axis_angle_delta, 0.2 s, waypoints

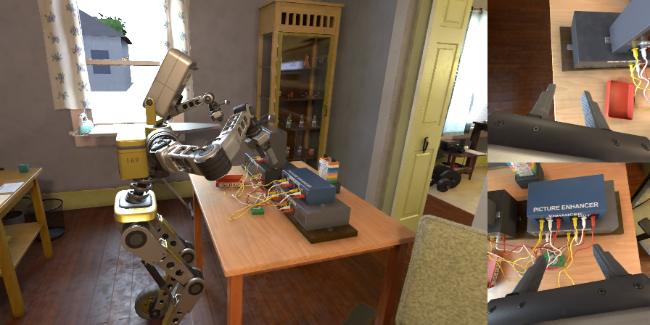R 428 -269 1075, 52 6 -85, 13 -99 1, 79. L 461 407 1052, 48 -15 -87, -31 -95 0, 45. Base. Camera -33 -1261 1409, 33 89 -31, 94 -34 2

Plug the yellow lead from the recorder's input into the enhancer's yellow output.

right position: 0.1 0.0 0.0; rotation: 0.73 -0.61 0.29 0.5
left position: 0.1 0.0 0.0; rotation: -0.81 -0.51 0.29 0.3
base: 0.0 0.0 0.0
